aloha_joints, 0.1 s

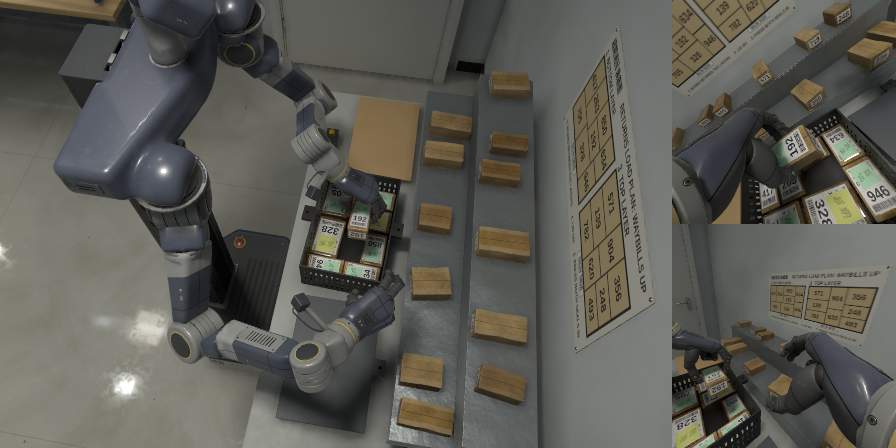R joints 75 40 -51 93 100 -84 -24, 455 -243 312, 1 71 -71, 80 42 43, 66, tips 15 6 124, 23 87 125, 7 87 125, -10 40 66, -21 39 60. L joints 16 34 -76 115 0 -98 64, 402 -22 200, 5 -11 -99, -100 5 -6, 45, tips 15 -17 124, 23 -77 125, 6 -77 125, -10 -42 56, -22 -41 51. Torso joints 653. Base. Camera 448 -649 1312, -8 47 -88, 98 18 0
[0.285, 0.588, -1.324, 2.010, 0.005, -1.704, 1.117, 0.47, 0.015, -0.017, 0.124, 0.023, -0.077, 0.125, 0.006, -0.077, 0.125, -0.010, -0.042, 0.056, -0.022, -0.041, 0.051, 1.301, 0.695, -0.893, 1.623, 1.754, -1.465, -0.414, 0.69, 0.015, 0.006, 0.124, 0.023, 0.087, 0.125, 0.007, 0.087, 0.125, -0.010, 0.040, 0.066, -0.021, 0.039, 0.060, 0.653, 0.000, 0.000, 0.000]

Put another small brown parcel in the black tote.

[0.209, 0.595, -1.357, 1.928, -0.010, -1.750, 1.163, 0.31, 0.015, -0.028, 0.122, 0.024, -0.072, 0.125, 0.006, -0.070, 0.124, -0.010, -0.042, 0.056, -0.021, -0.041, 0.051, 1.302, 0.692, -0.894, 1.624, 1.753, -1.463, -0.413, 0.69, 0.015, 0.006, 0.124, 0.023, 0.086, 0.125, 0.006, 0.087, 0.125, -0.010, 0.040, 0.065, -0.021, 0.039, 0.060, 0.653, 0.000, 0.000, 0.000]
